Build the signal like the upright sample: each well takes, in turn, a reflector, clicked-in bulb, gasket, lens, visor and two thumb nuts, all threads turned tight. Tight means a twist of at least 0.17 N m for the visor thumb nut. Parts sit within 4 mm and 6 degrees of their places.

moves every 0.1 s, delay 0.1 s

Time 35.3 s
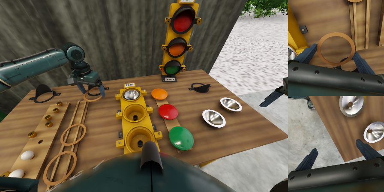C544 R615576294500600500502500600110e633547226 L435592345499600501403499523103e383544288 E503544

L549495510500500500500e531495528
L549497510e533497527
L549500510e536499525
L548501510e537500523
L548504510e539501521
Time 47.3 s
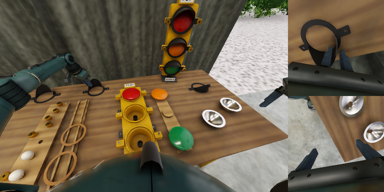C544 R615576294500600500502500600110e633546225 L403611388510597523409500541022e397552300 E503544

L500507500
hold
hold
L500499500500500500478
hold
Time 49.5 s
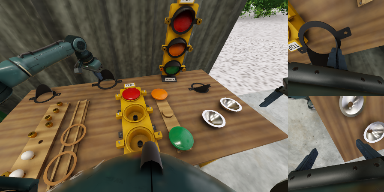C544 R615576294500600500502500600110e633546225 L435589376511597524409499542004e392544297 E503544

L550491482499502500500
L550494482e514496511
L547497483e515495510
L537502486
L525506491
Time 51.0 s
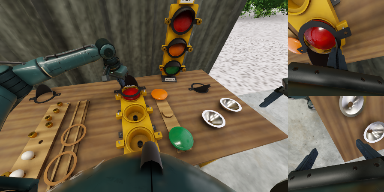C544 R615577294500600500502500600110e633546225 L470590361512596524411500545004e402544304 E503544

L502511499
L500510500
L499509500
L500505500
hold
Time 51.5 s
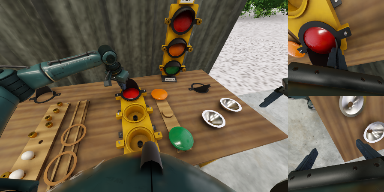C544 R615577294500600500502500600110e633546225 L470595360512596524411500545004e402547304 E503544

L500500500
hold
L500500500500500500516
L500500500
hold
hold
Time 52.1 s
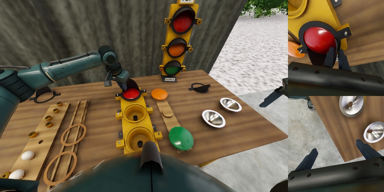C544 R615577294500600500502500600110e633546225 L470595360512596524411500545019e402547304 E503544

L500497500
L500482500
L497467499
Re500500501 L480470497499501501500e488484493
L460484494497501502517e476490484
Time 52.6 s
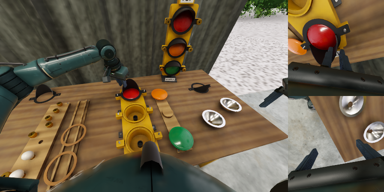C544 R615577294500600500502500600110e633546225 L470588360512596524411500545020e402544304 E503544

L449496492496500502500e471498479
L446502492496500502500e472502477
L447507492496500502500e473502475
L447508492496500502500e476501476
L447509492496500502500
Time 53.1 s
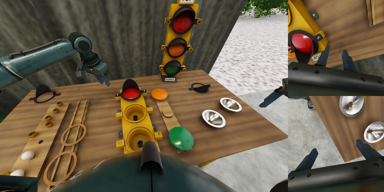C544 R615577294500600500502500600110e633546225 L444585357509598518411500546037e388542293 E503544

L447510492496499502500
L447511492496500502500
L448512492496500502500
L448512492496500502500
L447513492496500503500
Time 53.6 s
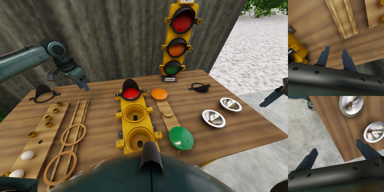C544 R615576294500600500502500600110e633546225 L415590353506599510411500546037e377544280 E503544

L448514492496500503500
L449514492497499502500e492499487
L450516493497500502500e494498489
L453516494497500502500
L463516495497500502500
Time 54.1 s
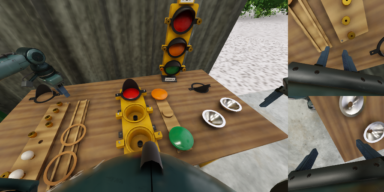C544 R615576294500600500502500600110e633546225 L387598348502600503411500546037e372544272 E503544

L476514496
L488508498
hold
L500500500
hold
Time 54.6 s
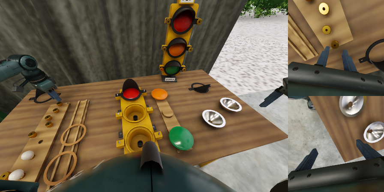C544 R615576294500600500502500600110e633546225 L375604347500600501411500546037e372546271 E503544

L500501499
L501506495
L502511492499500500500
L501513494
L500512498
L500511500
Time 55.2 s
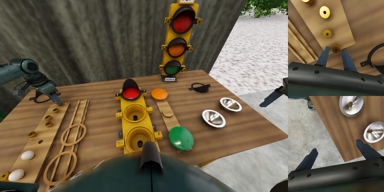C544 R615576294500600500502500600110e633546225 L375607344500600500411500546037e371546269 E503544

L500509500
L501505501
L500502500
hold
L500500500500500500463
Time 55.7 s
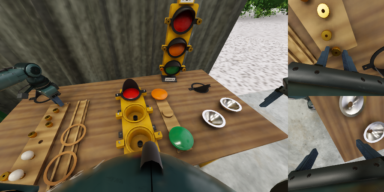C544 R615576294500600500502500600110e633546225 L376611344500600500411500546037e371547270 E503544

hold
hold
hold
hold
hold
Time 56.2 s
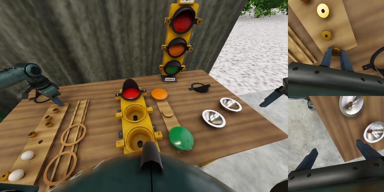C544 R615576294500600500502500600110e633546225 L376611344500600500411500546023e371547270 E503544

L503490500500497500500
L510481500500493500500
L525476502500483501500
L539477503500472501500
L547479503499467500500
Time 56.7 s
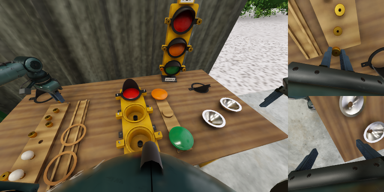C544 R615576294500600500502500600110e633546225 L383603345499600500404499528023e371546270 E503544

L549481503499464499500
L550484504500463500500e509494518
L551486504500463500500
L551487503499463500500
L551488504500462499500
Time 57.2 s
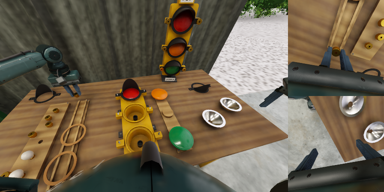C544 R615576294500600500502500600110e633546225 L410594347499600500407499463023e376544278 E503544

L552488504500462500500
L552489504500462500500
L552490504500462500500
L551491504500462500500e525495526
L551493504500462500500e529493525
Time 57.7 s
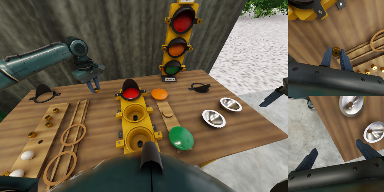C544 R615576294500600500502500600110e633546225 L439588348499600500453500412023e387543292 E503544

L548496504500464500500
L538500503500472500500
L526503502500481500500
L513503500500489500500
hold
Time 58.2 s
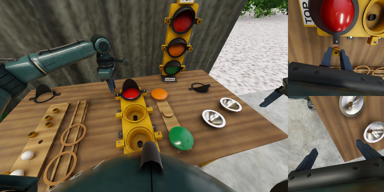C544 R615576294500600500502500600110e633546225 L459588350499600499503500400023e400542303 E503544

L500500500
hold
L501502500
L504509501
L508516502
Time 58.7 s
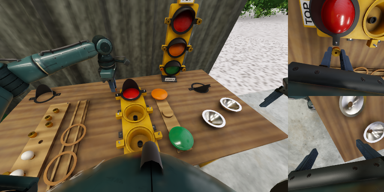C544 R615576294500600500502500600110e633546225 L460589350499600500504500400023e401542303 E503544

L506516502
L502512500
L500506500
hold
hold
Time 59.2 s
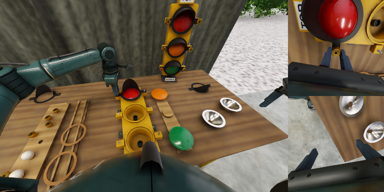C544 R615576294500600500502500600110e633546225 L462595350499600500504500400023e403545304 E503544

hold
L500502500
L500504500500504499500
L499504500500523499500
L499503500500544500500e500499500
L499503500500554500500
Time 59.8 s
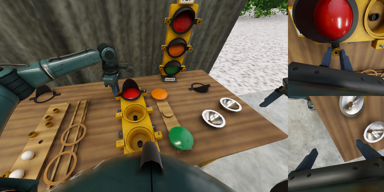C544 R615576294500600500502500600110e633546225 L462596350500600500481500402023e402546304 E503544

L499503500500556500500
L499503500500557500500e498499499
L499503500500557500500
L499503500500557500500
L499503500500556499500e500500500
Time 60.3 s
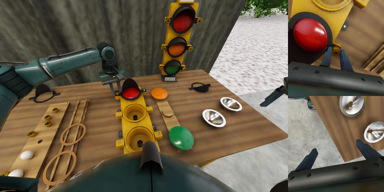C544 R615576294500600500502500600110e633546225 L462595350499600500406499466023e402544304 E503544

L499503500500557499500
L499503500500556500500
L499503500500556500500e501499501
L499503500499557500500
L499503500500557500500
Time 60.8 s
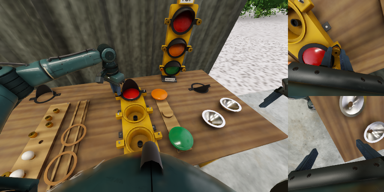C544 R615577294500600500502500600110e633546225 L462596350500600500424500564023e402545304 E503544

L499503500500556500500
L499503500499557500500e500499500
L499503500500556500500
L499503500500555500500
L499503500500556500500e501499501
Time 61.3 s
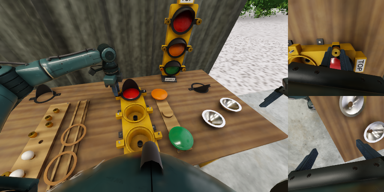C544 R615576294500600500502500600110e633546225 L462596350500600500517500598023e402544304 E503544

L499503500500557500500
L499503500500556500500
L499503500499557499500e501499501
L499503500499556499500
L499503500500556500500
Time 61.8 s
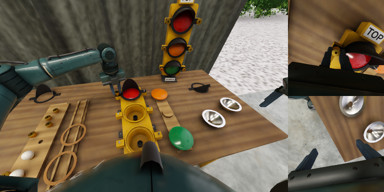C544 R615576294500600500502500600110e633546225 L462596350500600500594500534023e402544304 E503544

L499503500500556500500
L499502500500556499500e498498499
L499502500500553499500
L499502500500533500500
L499502500500512500500
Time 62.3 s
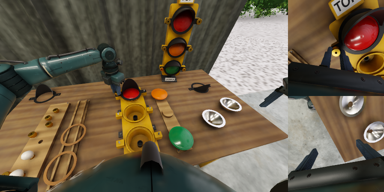C544 R615576294500600500502500600110e633546225 L462595350499600500581500441023e402543304 E503544

hold
hold
L499503500500500500510
L499503500500495500507
L499502500500476500500
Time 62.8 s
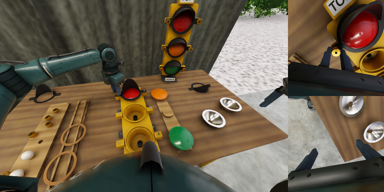C544 R615576294500600500502500600110e633546225 L462596350499600500578500438030e402543304 E503544

L500499500500456500500
L501499500500446500500
L500500500500444500500e501498501
L500500500500444501500
L500500500500444501500
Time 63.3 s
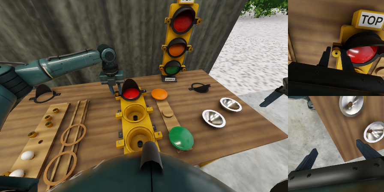C544 R615576294500600500502500600110e633546225 L462596350500600500598500519030e402544304 E503544

L500501500500444500500
L500500500500444500500e501499501
L500500500500444500500
L501499500500444500500
L500500500500445501500
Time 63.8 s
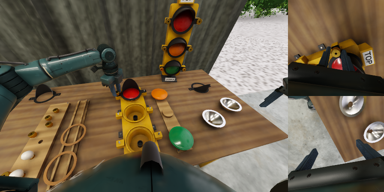C544 R615576294500600500502500600110e633546225 L462596350500600500533500594030e402544304 E503544

L500500500500444501500e500498500
L500500500500443500500
L500500500500445500500
L500501500499445500500
L500500500500444500500e500500500
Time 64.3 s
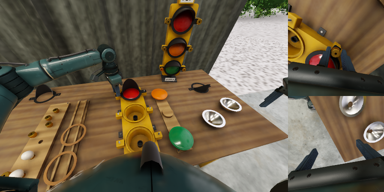C544 R615576294500600500502500600110e633546225 L462596350499600500435500576030e402545304 E503544

L500500500500444500500
L500500500500444500500
L500500500500445501500e500499500
L500500500500445501500
L500500500500444500500
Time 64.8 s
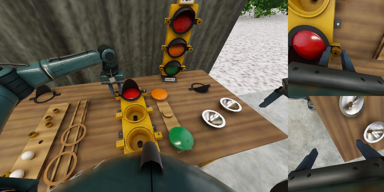C544 R615577294500600500502500600110e633546225 L462596350499600500402499482030e402545304 E503544

L500500500500444500500
L500500500500444500500e501499501
L500500500500447500500
L500500500500466500500
L500500500
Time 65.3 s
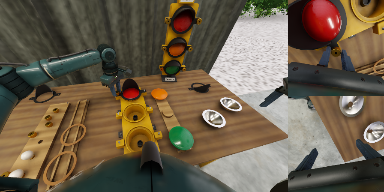C544 R615576294500600500502500600110e633546225 L462596350500600500461500408030e402545304 E503544

hold
L500500500500500500470
hold
hold
hold
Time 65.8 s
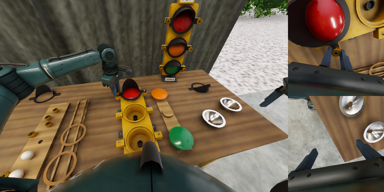C544 R615576294500600500502500600110e633546225 L462596350500600500465500406023e402545304 E503544

L500500500500504500500
L500500500500524500500
L500500500500544500500
L500500500500554500500e500498500
L500500500500555500500
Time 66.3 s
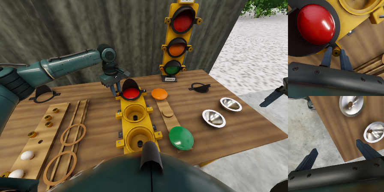C544 R615576294500600500502500600110e633546225 L462596350499600500428500431023e403546304 E503544

L500500500500556499500
L499500500500556499500e498498499
L499500500500556499500
L499500500500556499500
L499500500500556499500e500499500
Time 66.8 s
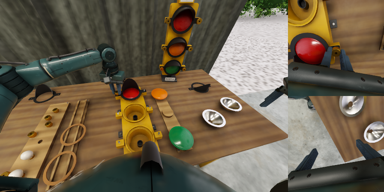C544 R615576294500600500502500600110e633546225 L462596350499600500404499527023e402544304 E503544

L499500500500556499500
L499500500500556500500
Re501501500 L499500500500556500500e499498500
L499500500500556500500
L498500500500556500500
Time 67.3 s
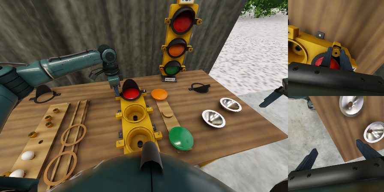C544 R615576294500600500502500600110e633546225 L462596350500600500475500597023e402544304 E503544

L498500500500557500500
L498500500500555500500e501498501
L498500500499555500500
L499500501499556499500
L499500501500556499500e501498501
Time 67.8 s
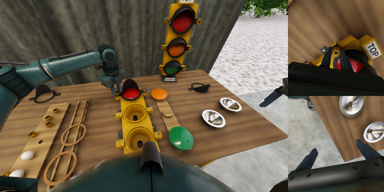C544 R615576294500600500502500600110e633546225 L462596350500600500572500570023e402544304 E503544

L499500501500556500500
L499500501500555500500
L499500501500556499500
L499500501500556499500e498497499
L499499501500553499500
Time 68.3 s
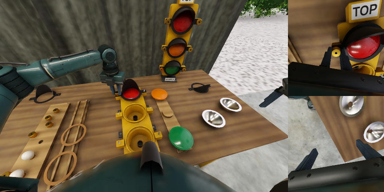C544 R615576294500600500502500600110e633546225 L462597350499600499596501473023e403545304 E503544

L499499501500533499500
L499499501500511499500
hold
hold
L500499501500499499510
L500499501500495499507
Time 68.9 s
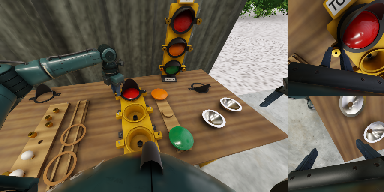C544 R615576294500600500502500600110e633546225 L462596350499600500578501437023e402544304 E503544

L500500501500476500500
L500500500500455500500
L500500500500446500500
L500500500500445500500e501498501
L500500500500444501500
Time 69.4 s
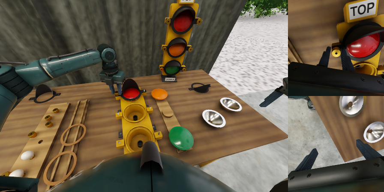C544 R615576294500600500502500600110e633546225 L462596350500600500599500488030e402544304 E503544

L500500500500445501500
L500501499500444500500
L500500500500444500500e500500500
L500500500500444500500
L500500500500444500500
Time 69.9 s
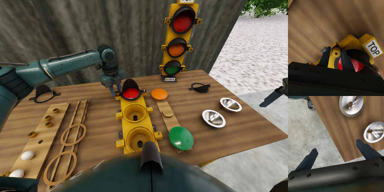C544 R615577294500600500502500600110e633546225 L462597350500600500560500580030e402545304 E503544

L500500500500445501500e501498501
L500500500499444501500
L501499500500444500500
L500500500500444500500
L499500500500445500500e501499501
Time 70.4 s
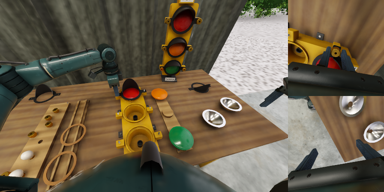C544 R615576294500600500502500600110e633545225 L462596350500600500461500592030e402544304 E503544

L500500500500444500500
L500500500500444500500
L500500500500444501500
L500500500500444501500e500498500
L500500500500444500500
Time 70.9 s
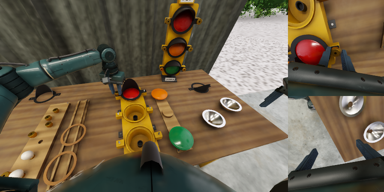C544 R615576294500600500502500600110e633546225 L462596350499600500401499513030e403545304 E503544

L500500500500443500500
L500500500500444500500
L500500500500444500500
L500500500500447500500e500500500
L500500500500467500500
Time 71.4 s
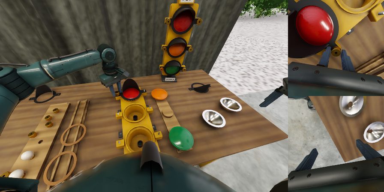C544 R615576294500600500502500600110e633546225 L462596350500600500439500420030e402546304 E503544

hold
L500501500500498500500
L500500500500500500470
hold
hold
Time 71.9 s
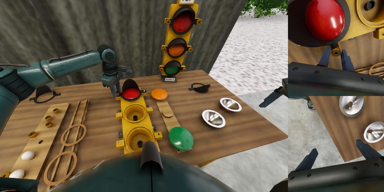C544 R615577294500600500502500600110e633546225 L462597350500600500465500406029e402546304 E503544

hold
L500500500500504500500
L500500500500523500500
L500500500500544500500
L500500500500554500500e501497501
